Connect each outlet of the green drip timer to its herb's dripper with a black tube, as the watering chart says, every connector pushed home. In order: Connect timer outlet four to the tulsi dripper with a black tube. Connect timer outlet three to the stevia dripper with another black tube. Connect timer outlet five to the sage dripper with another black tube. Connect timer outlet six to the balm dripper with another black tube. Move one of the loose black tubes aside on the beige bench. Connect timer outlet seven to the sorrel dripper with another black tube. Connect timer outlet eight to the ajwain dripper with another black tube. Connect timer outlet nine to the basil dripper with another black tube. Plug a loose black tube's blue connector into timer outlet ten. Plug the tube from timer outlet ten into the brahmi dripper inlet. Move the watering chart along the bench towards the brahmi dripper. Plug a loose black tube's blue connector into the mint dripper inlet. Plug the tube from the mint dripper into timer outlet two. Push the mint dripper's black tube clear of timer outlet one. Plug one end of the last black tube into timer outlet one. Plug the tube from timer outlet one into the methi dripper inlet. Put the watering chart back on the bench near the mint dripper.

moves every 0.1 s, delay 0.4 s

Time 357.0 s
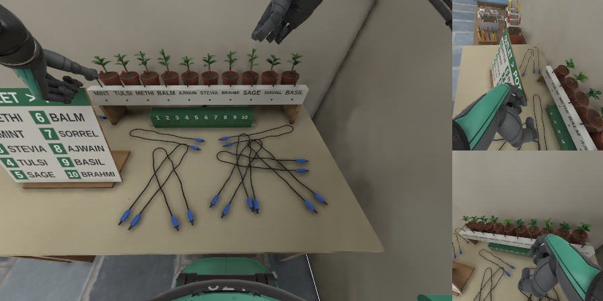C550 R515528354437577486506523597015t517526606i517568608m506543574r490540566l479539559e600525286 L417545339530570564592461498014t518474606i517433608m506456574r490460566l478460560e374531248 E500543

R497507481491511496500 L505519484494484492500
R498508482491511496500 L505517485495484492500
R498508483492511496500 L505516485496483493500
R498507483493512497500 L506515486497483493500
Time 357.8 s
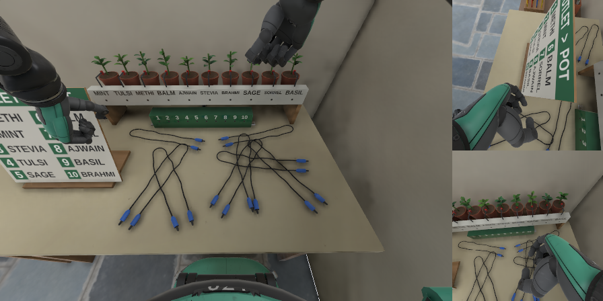C550 R513534338444582486540541582015t517526606i517568608m506543574r490540566l479539559e598520287 L420563324522576562569443545014t518474606i517433608m506456574r490460566l478460560e374533247 E500543

R498509485494512499500 L507510489499481496500
R498509486494512500500 L507510489499481496500
R498508487495512500500 L507509490499481496500
R498509487495513500500 L508509491500482497500
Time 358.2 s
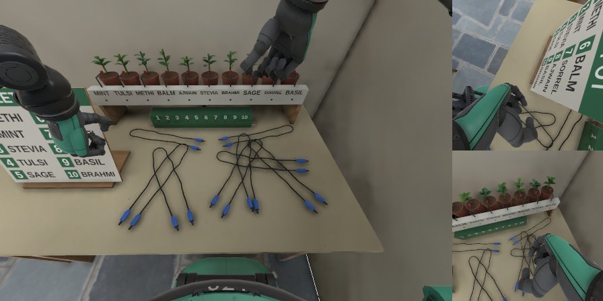C550 R512537331443582489554547569015t517526606i517568608m506543574r490540566l479539559e597519287 L422569319512576564550439562014t518474606i517433608m506456574r490460566l478460560e374534247 E500543

R498509487495513500500 L508508491500482497500e502501505
R499509488496512501500e501494498 L508508491499481497500e502501506
R498508488496512501500e503489496 L508507492499481498500
R499508488496512501500e502492497 L508508492499481498500
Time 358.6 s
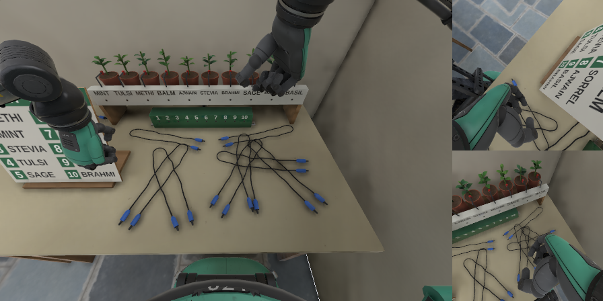C550 R511541325442581493566552555015t517526606i517568608m506543574r490540566l479539559e597519288 L425573315499576565527438573014t518474606i517433608m506456574r490460566l478460560e375536249 E500543

R498509488496512501500 L508507493499481498500
R498509489497512501500 L508507493499481498500
R498509489497512501500 L508507493499481499500
R499509489497513501500 L508506493499481499500
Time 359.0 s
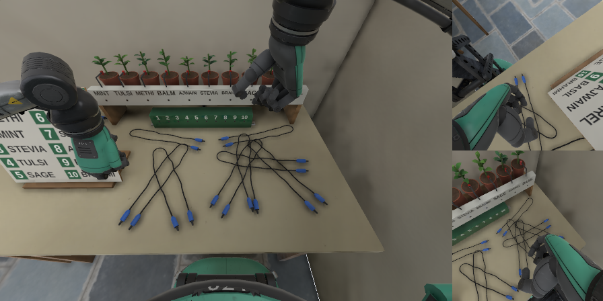C550 R510545320441580500574555538015t517526606i517568608m506543574r490540566l479539559e597517287 L428576311484577562504438578014t518474606i517433608m506456574r490460566l478460560e376537252 E500543

R499510489498513501500 L507506494499481498500
R498510489498512501500 L507506494498481498500
R498509489498512500500 L508506494498481498500
R498509490498512500500 L508506494498481499500
